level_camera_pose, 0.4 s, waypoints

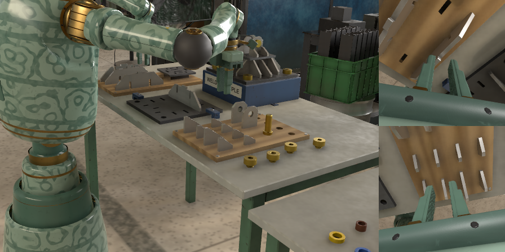R 114 395 1383, 0 100 -1, 53 -1 -85, 24. L -177 436 1903, 1 100 -1, 88 -1 -47, 23. Base. Camera 1376, 1 35 94, 100 -2 0
R528599596500600499553499415024 L456609726501600499588499453023 B500500500

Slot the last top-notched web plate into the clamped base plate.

L433610754500600500554500416023
